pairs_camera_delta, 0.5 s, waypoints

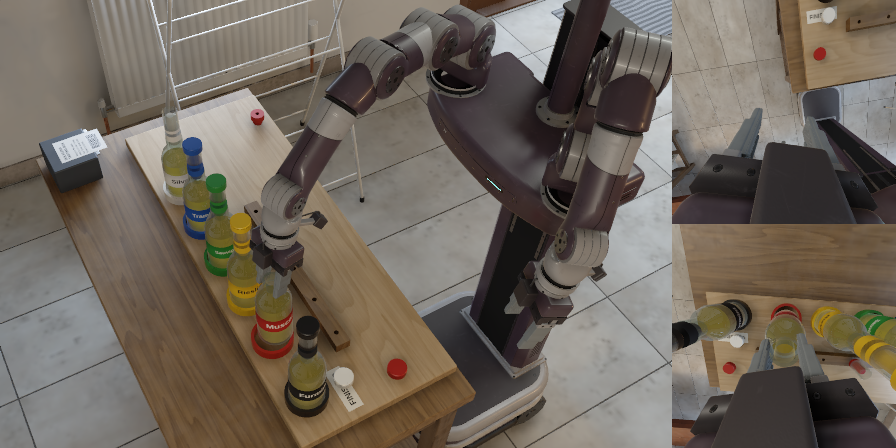R -123 113 1517, -15 72 68, -70 -56 44, 37. L 316 173 1357, -24 64 73, -17 -77 62, 60. Base. Camera 1478, 4 -64 -77

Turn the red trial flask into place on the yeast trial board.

R: position x=-2 y=+1 z=-2 rotation rx=+0.0 ry=-0.6 rz=-0.4 grip=-10 | L: position x=+1 y=-1 z=+0 | base forward=+0 left=+0 turn_left=+0.0
